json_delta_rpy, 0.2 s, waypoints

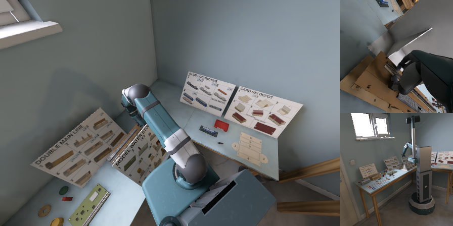R 513 62 77, -8 19 -98, -92 -40 0, 9, tips 17 30 106, 18 63 108, 6 45 63. Base. Camera 4 132 858, 53 -34 -78, -54 -84 0

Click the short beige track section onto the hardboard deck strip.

{"arm": {"position": {"x": -1.1, "y": 1.2, "z": -1.0}, "rotation": {"roll": -0.6, "pitch": 0.1, "yaw": -0.1}, "grip": 0.00, "thumb": {"thumb_x": 0.6, "thumb_y": 4.9, "thumb_z": -1.8}, "index": {"index_x": 1.0, "index_y": -6.0, "index_z": -2.3}, "middle": {"middle_x": 0.0, "middle_y": 0.3, "middle_z": 0.0}}}
